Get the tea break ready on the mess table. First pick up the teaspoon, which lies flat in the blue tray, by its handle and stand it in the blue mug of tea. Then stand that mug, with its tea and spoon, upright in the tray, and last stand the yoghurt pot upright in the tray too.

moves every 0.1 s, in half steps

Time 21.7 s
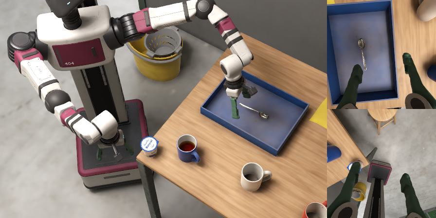C556 R425883457500600500401500486100e378846491 L547907517525594478454492411100e511829578

L583532569506484477500e499502512
L563520560505488481500e500500508
L541512541503494486500e499500506
L519504521504498493500
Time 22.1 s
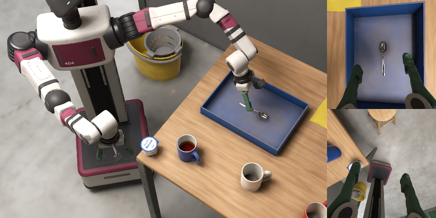C556 R425883457500600500401500486100e378845491 L558912528536592483460499408100e511830580

L507500506
hold
hold
hold
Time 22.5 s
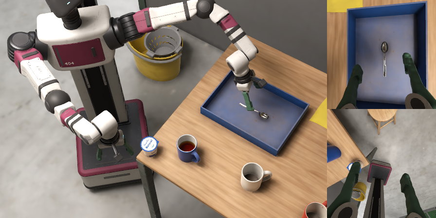C556 R425883457500600500401500486100e378846491 L559912528537591484460500408100e511831581

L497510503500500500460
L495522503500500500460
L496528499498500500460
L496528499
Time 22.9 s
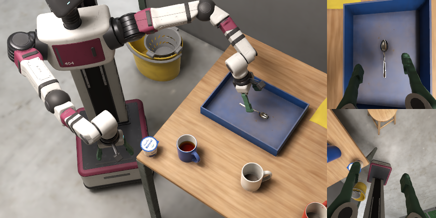C556 R425883457500600500401500486100e378845491 L559916529537591484460500408091e511838583

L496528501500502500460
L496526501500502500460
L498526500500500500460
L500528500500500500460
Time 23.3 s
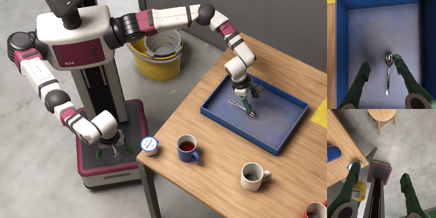C556 R425883457500600500401500486100e378845491 L558923529537591483459500409056e512846585

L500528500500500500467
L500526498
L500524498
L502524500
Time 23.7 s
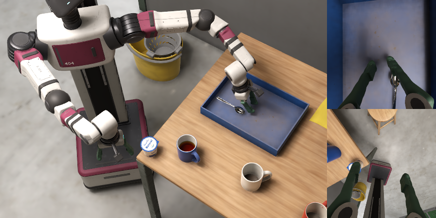C556 R425883457500600500401500486100e378846491 L558928529537591483459500409028e511854585

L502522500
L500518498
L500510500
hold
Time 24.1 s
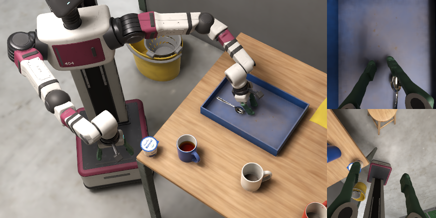C556 R425883457500600500401500486100e378845491 L559932529537591483459500409028e511858585

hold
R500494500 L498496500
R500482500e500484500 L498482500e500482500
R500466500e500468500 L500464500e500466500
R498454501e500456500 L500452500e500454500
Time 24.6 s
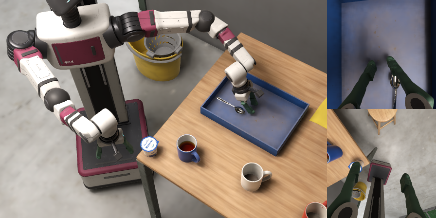C556 R425879457500600500401500486100e378842491 L558928528537591483459500409028e511854585

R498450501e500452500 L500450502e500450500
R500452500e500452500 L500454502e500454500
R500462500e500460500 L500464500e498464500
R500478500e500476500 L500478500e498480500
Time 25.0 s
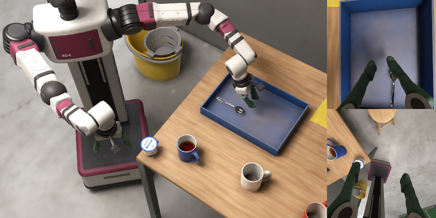C556 R425869457500600500401500487100e378831491 L558918529537591483459500409028e511844585

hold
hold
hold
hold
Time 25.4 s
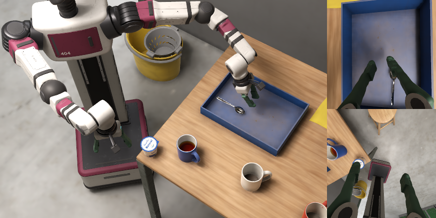C556 R425868457500600500401500486100e378831491 L559917529537591483459500409028e510843585

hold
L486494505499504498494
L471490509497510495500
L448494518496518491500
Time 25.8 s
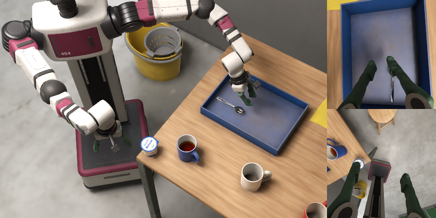C556 R425868457500600500401500486100e378831491 L556916529538590481456500410028e511839587

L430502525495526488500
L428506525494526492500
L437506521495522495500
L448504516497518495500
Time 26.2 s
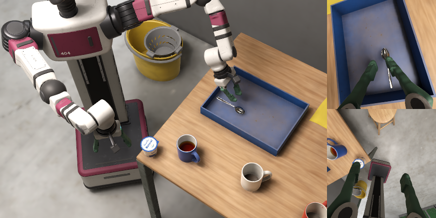C556 R424868457500600500401500486100e378831491 L541917535541586470441500420022e510824589

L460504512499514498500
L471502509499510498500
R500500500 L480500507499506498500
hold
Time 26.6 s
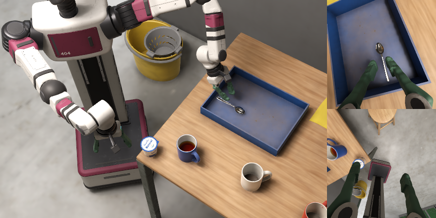C556 R425868457500600500401500486100e378831491 L534917537540585465434500425022e510819587

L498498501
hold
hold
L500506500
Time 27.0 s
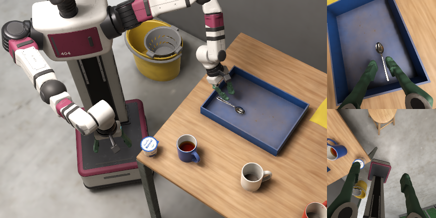C556 R425868457500600500401500486100e378831491 L534917537540585465434501425022e510819586

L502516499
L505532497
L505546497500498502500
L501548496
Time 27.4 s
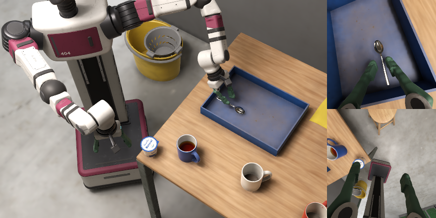C556 R425868457500600500401500486100e378831491 L535925536540585466435500424022e509832595

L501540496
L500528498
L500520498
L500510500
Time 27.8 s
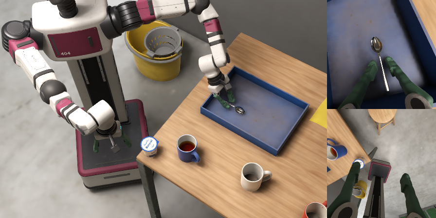C556 R425868457500600500401500486100e378831491 L535931536540585466435500424022e506844599

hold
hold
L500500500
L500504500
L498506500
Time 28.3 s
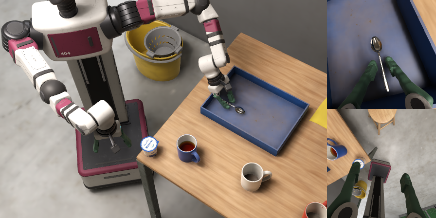C556 R424868457500600500401500486100e378830491 L535932536540585465435500424022e506845599

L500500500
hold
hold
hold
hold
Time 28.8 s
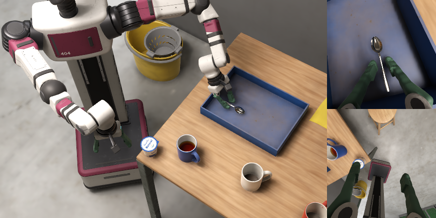C556 R425868457500600500401500486100e378831491 L535932536540585466435500424022e506845599

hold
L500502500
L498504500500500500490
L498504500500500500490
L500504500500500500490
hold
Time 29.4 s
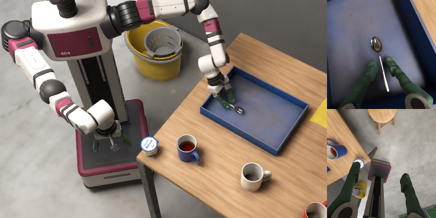C556 R424868457500600500401500486100e378831491 L535932536540585465435500424019e506845599

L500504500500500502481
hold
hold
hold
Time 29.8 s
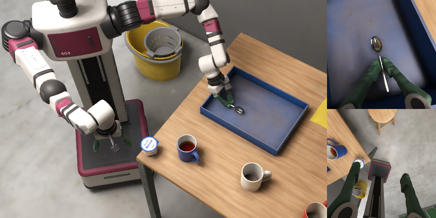C556 R425868457500600500401500486100e378831491 L535932536540585465435499424006e506845599

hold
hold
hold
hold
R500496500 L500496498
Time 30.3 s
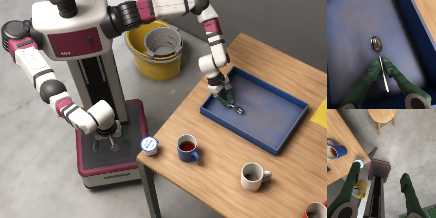C556 R425868457500600500401500486100e378831491 L535932536540585465435499424005e506845599

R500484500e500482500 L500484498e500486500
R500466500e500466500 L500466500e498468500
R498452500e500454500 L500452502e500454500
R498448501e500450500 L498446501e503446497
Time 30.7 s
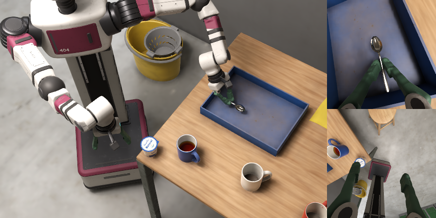C556 R425861457500600500401500486100e378824491 L535925536539585465435499424005e506838599

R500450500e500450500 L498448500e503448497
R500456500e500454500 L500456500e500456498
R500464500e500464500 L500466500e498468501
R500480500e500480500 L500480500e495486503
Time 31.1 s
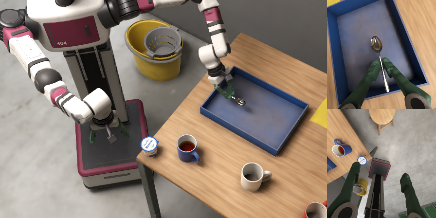C556 R425852457500600500401500486100e378814491 L535916536539585465435499424005e506828599

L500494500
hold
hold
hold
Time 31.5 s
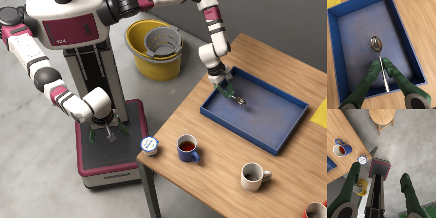C556 R425851457500600500401500486100e378813491 L535915536539585465435499424005e506828599

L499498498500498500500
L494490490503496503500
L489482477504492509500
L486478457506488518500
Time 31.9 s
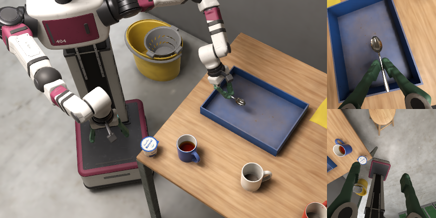C556 R425851457500600500401500486100e378813491 L534913533538587468437498422005e507827597

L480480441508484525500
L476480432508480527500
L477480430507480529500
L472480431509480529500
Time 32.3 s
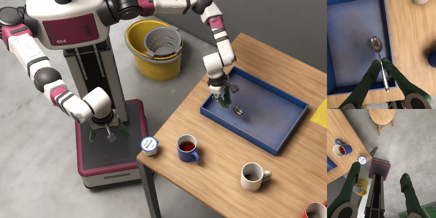C556 R425851457500600500401500487100e378813491 L529908519523595478450492414005e508834586

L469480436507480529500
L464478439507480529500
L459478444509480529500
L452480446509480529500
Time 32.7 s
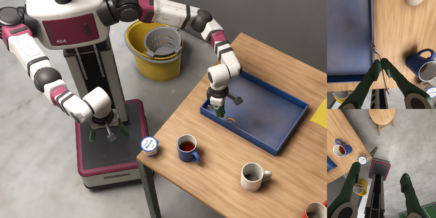C556 R425851457500600500401500486100e378813491 L523904507506599485464488407001e507842571

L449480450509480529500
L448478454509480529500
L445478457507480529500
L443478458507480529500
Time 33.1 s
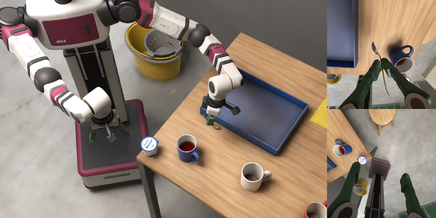C556 R425851457500600500401500486100e378813491 L510899495483598492484489402002e504846557

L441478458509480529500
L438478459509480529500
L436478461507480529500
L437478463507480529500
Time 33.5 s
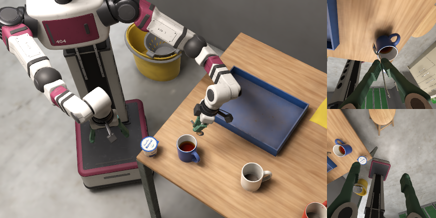C556 R425851457500600500401500486100e378813491 L496894486463593494501494400002e500848546

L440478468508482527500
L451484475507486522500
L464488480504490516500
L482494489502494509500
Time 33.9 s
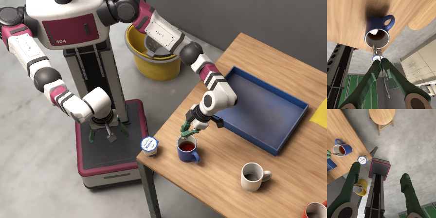C556 R425851457500600500401500486100e378813491 L485891480449586493513500401002e496849540

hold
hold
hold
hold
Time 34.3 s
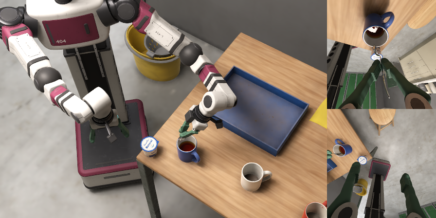C556 R425851457500600500401500486100e378813491 L485891479447585493514500401002e496850540

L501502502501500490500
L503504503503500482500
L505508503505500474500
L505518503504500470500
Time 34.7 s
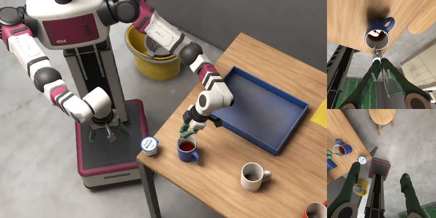C556 R425851457500600500401500486100e378813491 L486891480456589494514500401002e496850540

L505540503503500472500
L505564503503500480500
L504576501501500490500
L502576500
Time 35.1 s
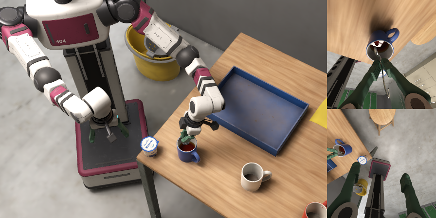C556 R425851457500600500401500486100e378813491 L487902480472596496514500401002e492855541

L502560500
L500540500
L500520502
L500504502500500498511
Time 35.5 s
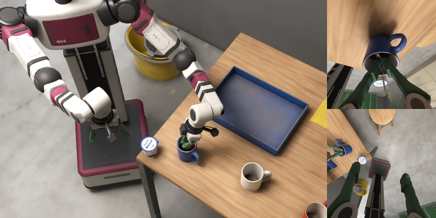C556 R425851457500600500401500486100e378813491 L487914480473596496514500401002e490858541

L500498500
hold
hold
hold
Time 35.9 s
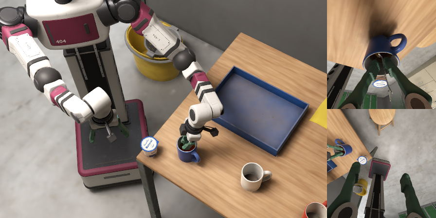C556 R425851457500600500401500486100e378813491 L487914480473596496514500401016e490858541

hold
hold
hold
L500482500500500500540
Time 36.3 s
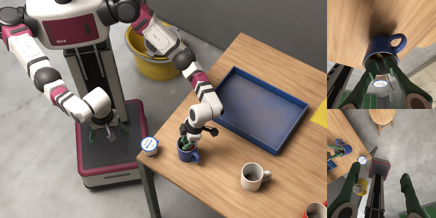C556 R425851457500600500401500486100e378813491 L487914480473596496514500401017e490858541

L500462500500502502540
L502452500500508506540
L502454500499514512540
L504474501500520516540
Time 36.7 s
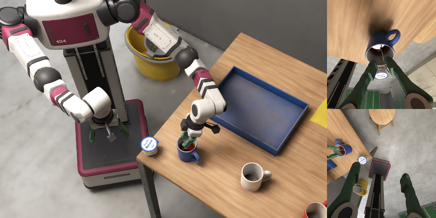C556 R425851457500600500401500486100e378813491 L487905480469595497508500400026e492855540

L506498501499522518540
L504506499500520516540
L502504500499514510540
L500502500499508504540
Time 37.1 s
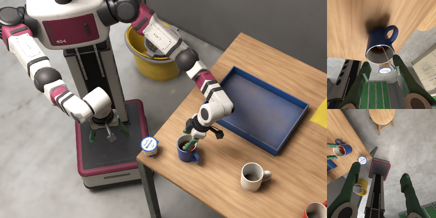C556 R425851457500600500401500486100e378813491 L488905481458591503494500400061e492852536

L500500502500502500539
hold
hold
hold
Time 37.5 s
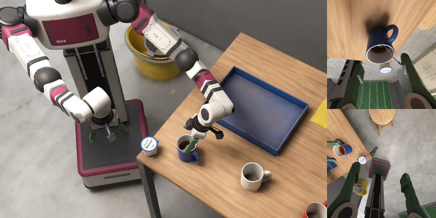C556 R425851457500600500401500486100e378813491 L488905481458591503493500400093e492852535

hold
hold
hold
hold
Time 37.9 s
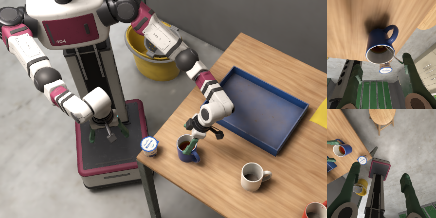C556 R425851457500600500401500486100e378813491 L488905481458591503493500400100e492852535

L500500492
L500500485
L498498483
L496498483
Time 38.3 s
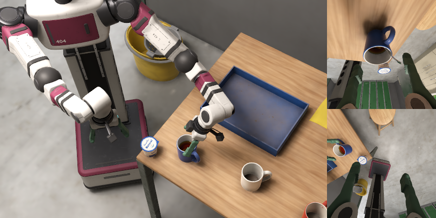C556 R425851457500600500401500486100e378813491 L488905478458591503493500400100e491850533

hold
hold
hold
hold
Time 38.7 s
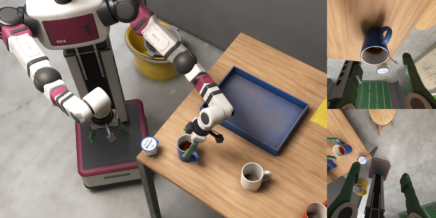C556 R425851457500600500401500486100e378813491 L488905477458591503493500400100e491850531

hold
L510506501
L519512505
L518518509
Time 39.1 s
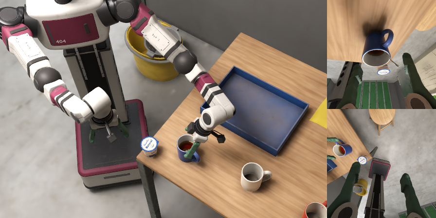C556 R425851457500600500401500486100e378813491 L490906478458591503493500400100e491849531

L514522512
L501524511
L493526511
L488528507
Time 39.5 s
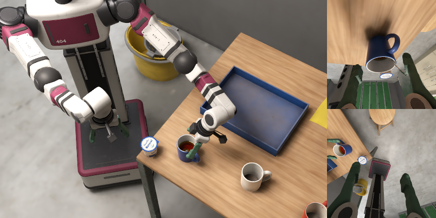C556 R425851457500600500401500486100e378813491 L491911480458591503493500400100e490851532

L487526503
L487524501
L489522501
L493514502
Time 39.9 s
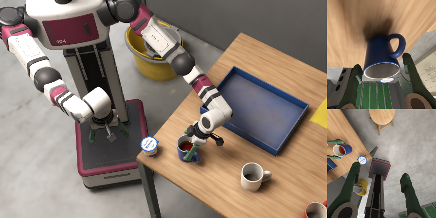C556 R425851457500600500401500486100e378813491 L488917480458591503493500400100e489853532

L498504501
hold
L500498500500500500466
hold
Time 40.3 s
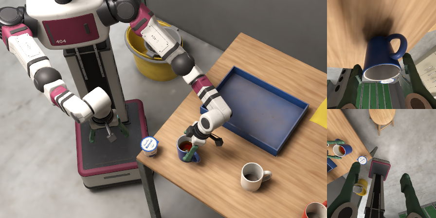C556 R425851457500600500401500486100e378813491 L488918480458591503493500400100e488853532

hold
hold
hold
hold
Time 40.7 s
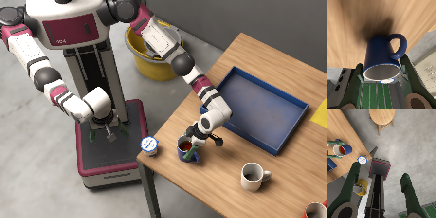C556 R425851457500600500401500486100e378813491 L488918481458591503493500400085e488853532

hold
hold
hold
hold
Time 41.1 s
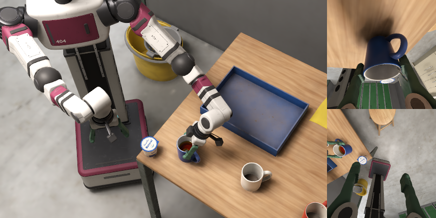C556 R425851457500600500401500486100e378813491 L488918481458591503493500400083e488853532

hold
L500500500
hold
hold
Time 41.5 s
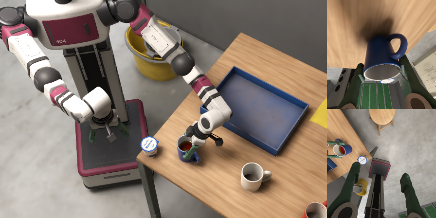C556 R425851457500600500401500486100e378813491 L488918481458591503493500400083e488853532

L500484500
L500464500
L503438503
L508420510
